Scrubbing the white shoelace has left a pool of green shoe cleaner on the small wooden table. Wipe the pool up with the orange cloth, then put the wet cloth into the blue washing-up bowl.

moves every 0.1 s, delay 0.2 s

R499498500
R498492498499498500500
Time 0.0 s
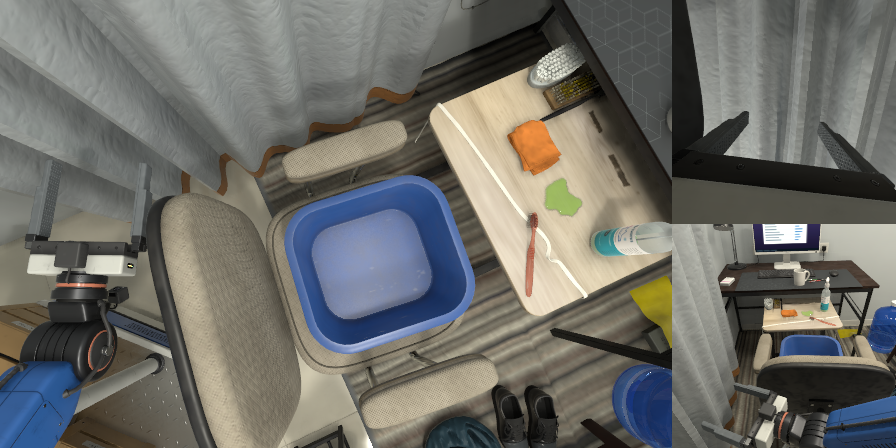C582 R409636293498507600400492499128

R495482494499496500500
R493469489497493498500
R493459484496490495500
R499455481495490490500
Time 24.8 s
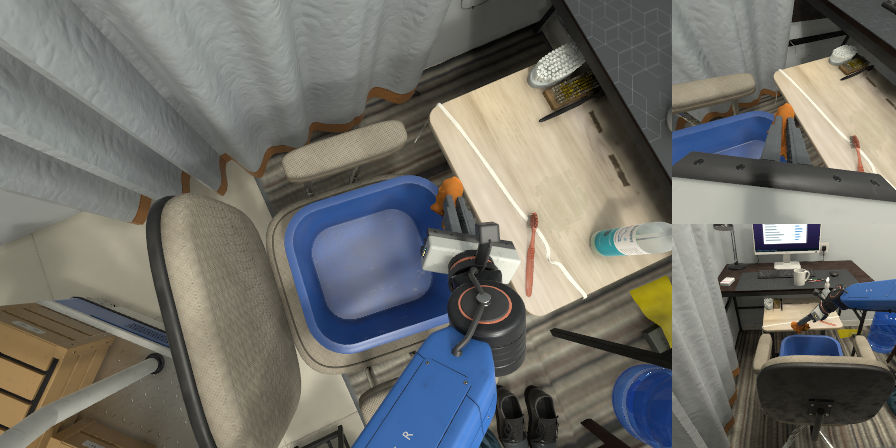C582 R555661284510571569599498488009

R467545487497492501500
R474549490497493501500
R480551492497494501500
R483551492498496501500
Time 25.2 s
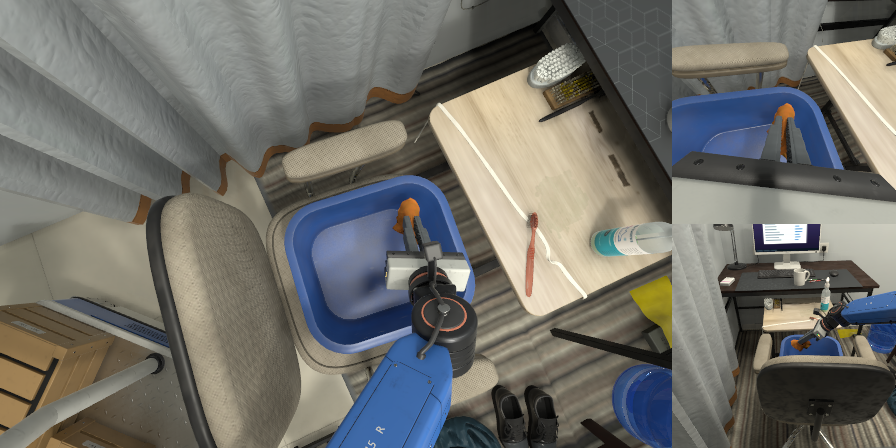C582 R540679278501575567600499501009

R484548493499496501500
R487542494499497500500
R491533496
R493524497
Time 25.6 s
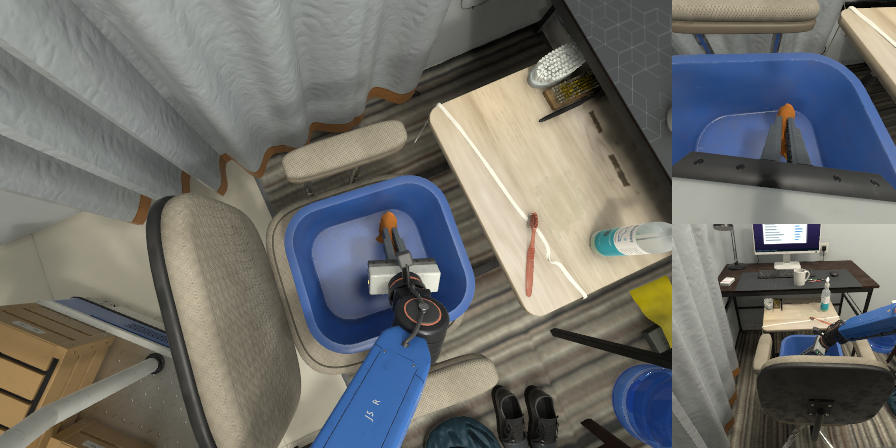C582 R533701275496576565600500507009

R495517498
R497508499
hold
hold
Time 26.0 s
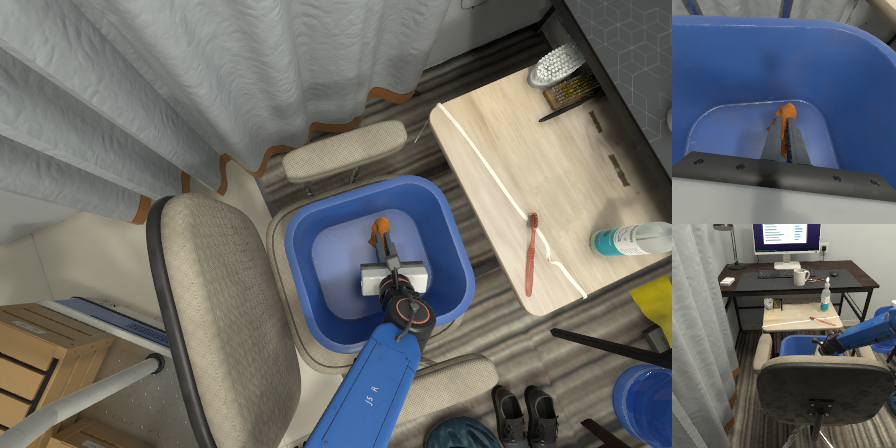C582 R531711274496576564600500507009

hold
R499498500500500500540
R499497500500500500540
R499496499500500500540
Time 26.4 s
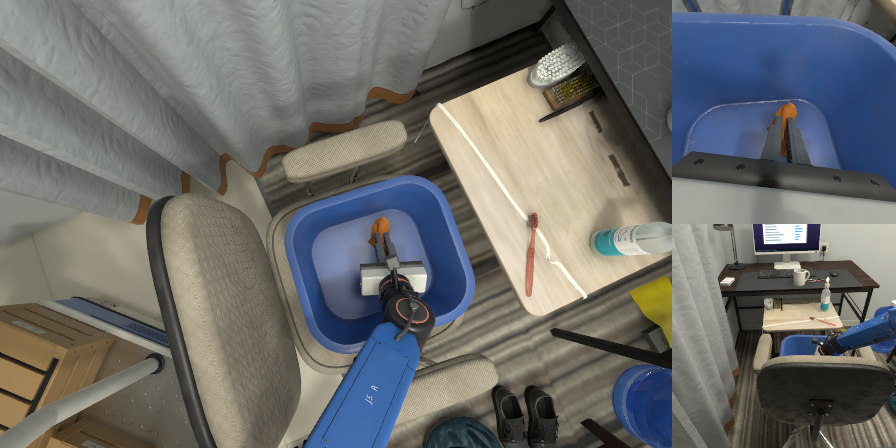C582 R531711274496576564600500507009

R500494499500499500540
R500486500500500500540
R500477500500500500538
R499465500500501500500
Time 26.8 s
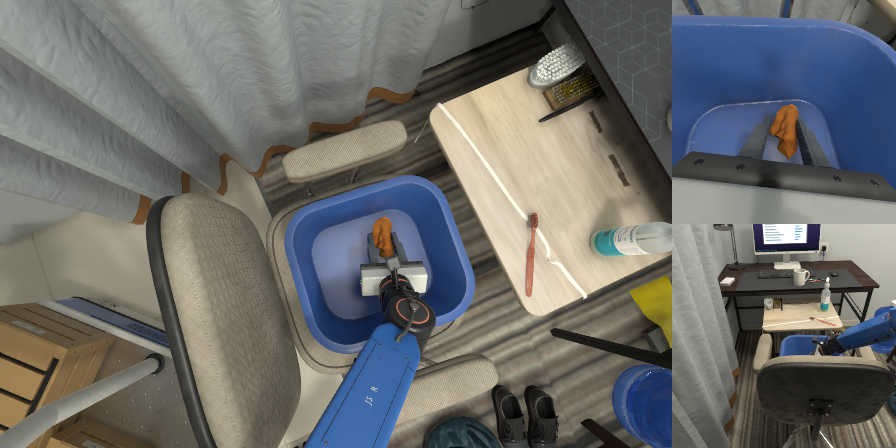C582 R531711274496577564600500507046

R501457500501502500500
R503451500501502500500
R505448500501503500500
R509447501502505499500
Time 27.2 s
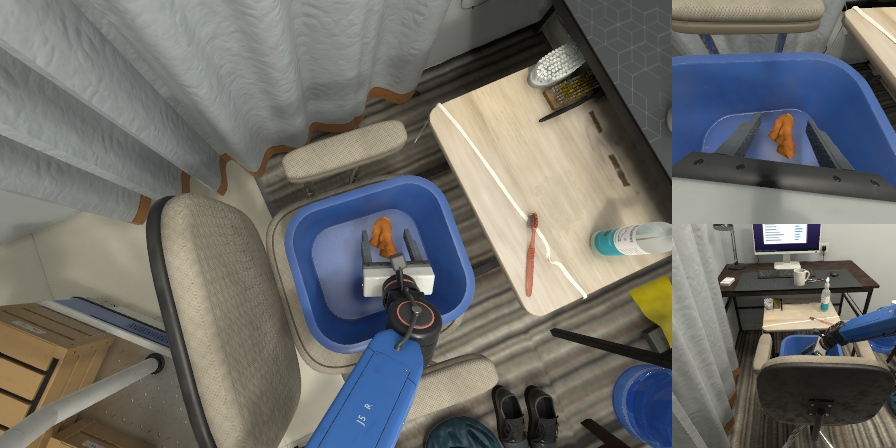C582 R532696274497576565600500505084

R511448501503506499500
R514448502503507500500
R516450502503507500500
R516454502503507500500
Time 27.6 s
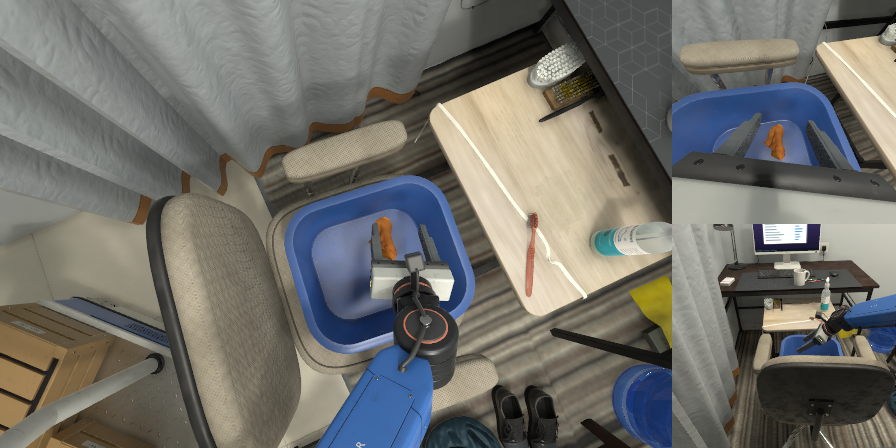C582 R536674275502574567600500498084

R514460501503506500500
R510469501502505499500
R506479500502503499500
R502489500
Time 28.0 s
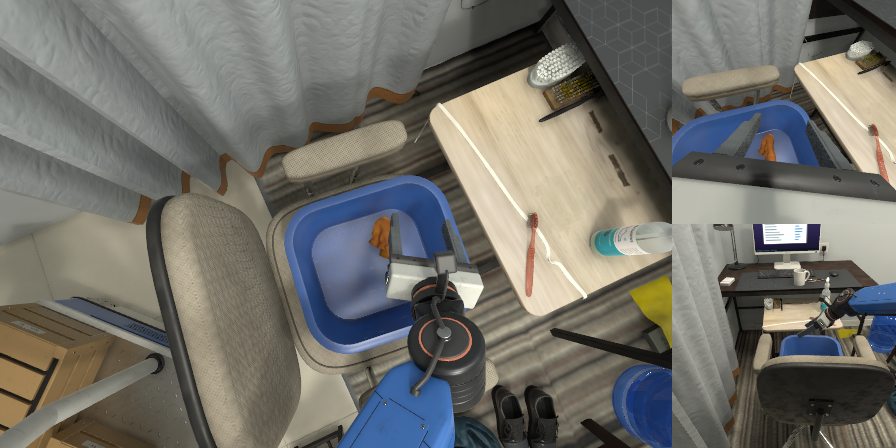C582 R542657275508572569599500488084

hold
R499498500500501500500
hold
R499497500
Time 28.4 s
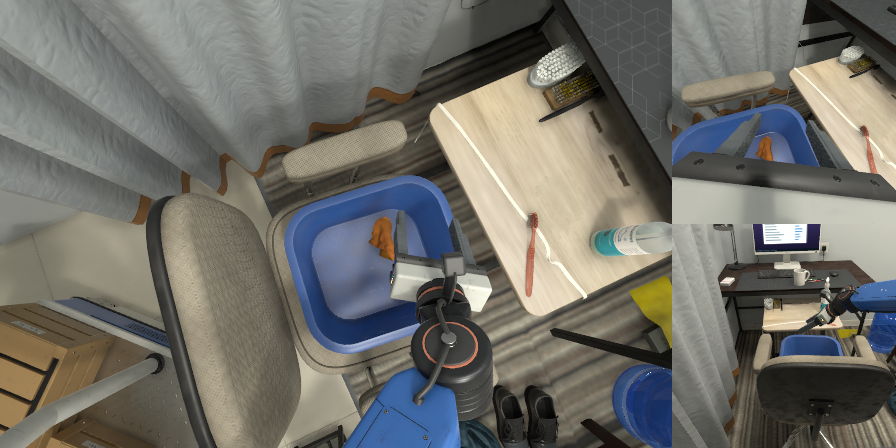C582 R544654275510571570599500487084

hold
hold
hold
hold
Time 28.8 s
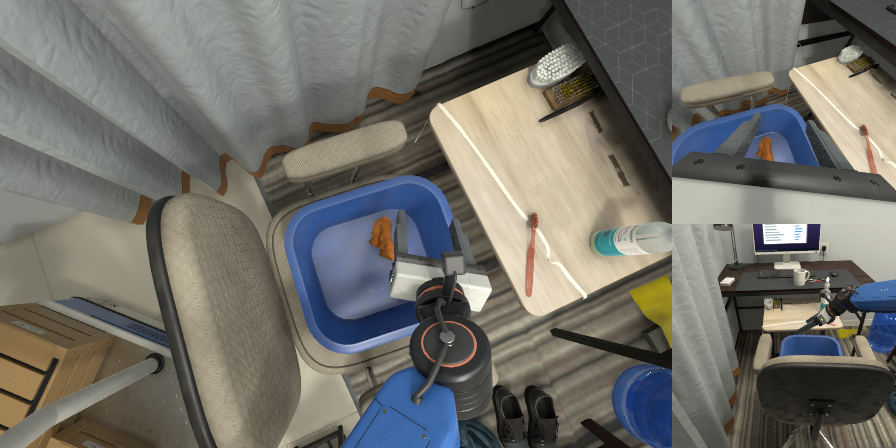C582 R544653276510571570599500486084

hold
hold
hold
hold
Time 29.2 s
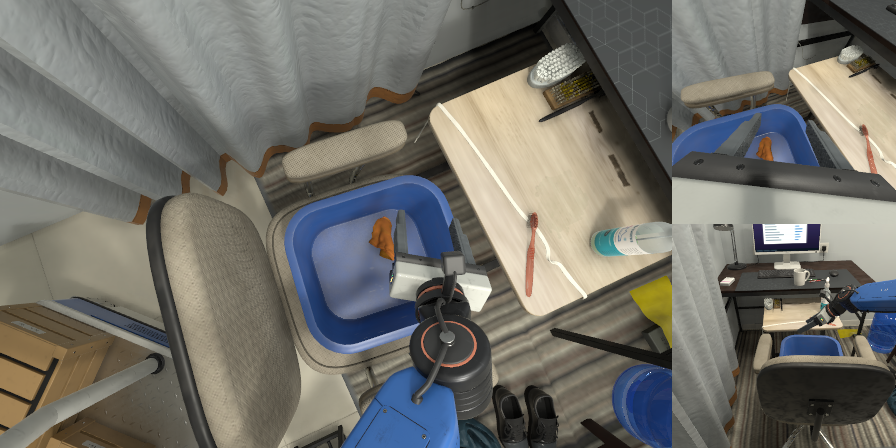C582 R544653276510571570599500486084

hold
hold
hold
hold
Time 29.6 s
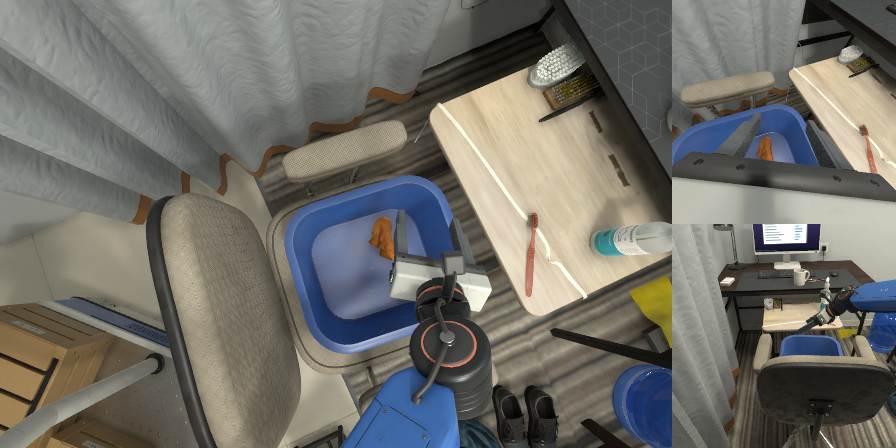C582 R544653276510571570599500486084

hold
hold
hold
hold
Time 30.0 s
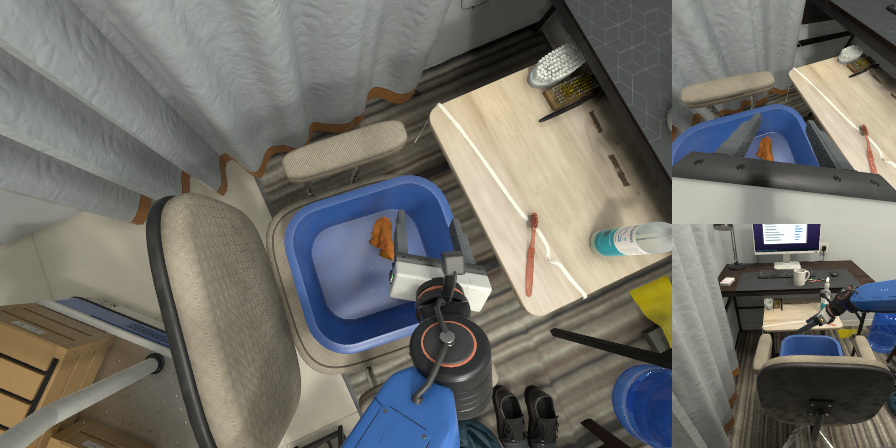C582 R544653276510571570599500486084

done
